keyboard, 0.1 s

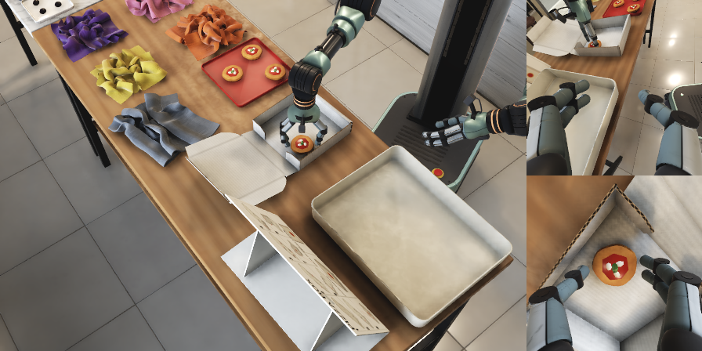R 80 1302 1014, 0 99 -10, -100 0 7, 73, tips 0 -45 145, 12 44 146, -12 48 146. L 426 1178 942, -74 60 31, 56 29 78, 69, tips 0 44 146, 12 -42 146, -12 -43 147. Base. Camera 2133, -2 82 56, 100 3 0

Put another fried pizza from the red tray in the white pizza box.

R> a1 r14 w3 e1 x1
